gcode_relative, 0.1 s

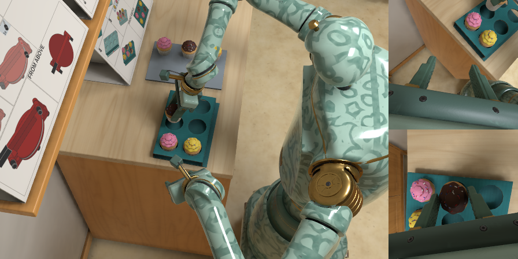R 502 -84 102, 38 10 -92, 25 -97 -1, 50. L 442 177 159, 36 -51 -79, -82 -58 0, 60. Base. Camera 354 730 1326, 5 -52 -85, -99 -14 2

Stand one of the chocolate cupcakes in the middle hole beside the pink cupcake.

T1 G91 G1 X-0.6 Y0.5 Z-13.7 A0.0 B0.0 C0.0 S49.6
